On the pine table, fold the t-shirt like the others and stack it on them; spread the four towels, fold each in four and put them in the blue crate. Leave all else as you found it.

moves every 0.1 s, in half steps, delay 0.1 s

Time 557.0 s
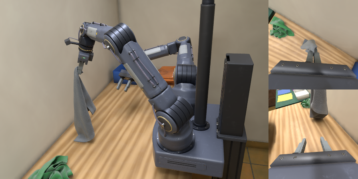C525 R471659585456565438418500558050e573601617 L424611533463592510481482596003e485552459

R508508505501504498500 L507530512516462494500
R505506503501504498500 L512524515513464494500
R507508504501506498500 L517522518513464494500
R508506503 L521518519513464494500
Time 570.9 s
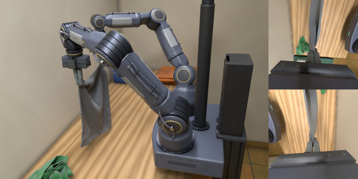C525 R452606548500600500404500529003e526554576 L434606489500600500596500472003e483552427

hold
hold
hold
hold
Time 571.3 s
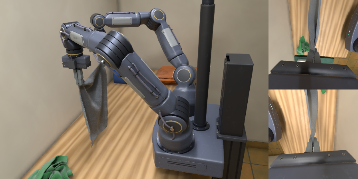C525 R452606548500600500404500529003e526554576 L435606489500600500596500471003e483552427

hold
L503500502
hold
hold
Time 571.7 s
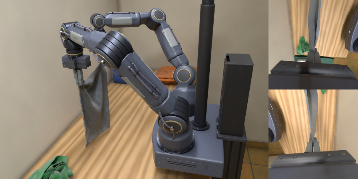C525 R452606548500600500404500529003e526554576 L435606489500600500596500471003e483552427

hold
hold
hold
hold
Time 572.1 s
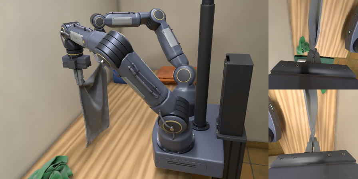C525 R452606548500600500404500529003e526554576 L435606489500600500596500471003e483552427

hold
hold
hold
hold
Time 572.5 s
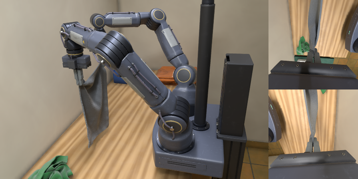C525 R452606548500600500404500529003e526554576 L435606489500600500596500471003e483552427

hold
hold
hold
hold
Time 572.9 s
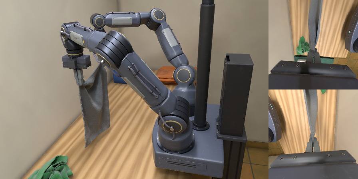C525 R452606548500600500404500529003e526554576 L435606489500600500596500471003e483552427

hold
hold
hold
hold
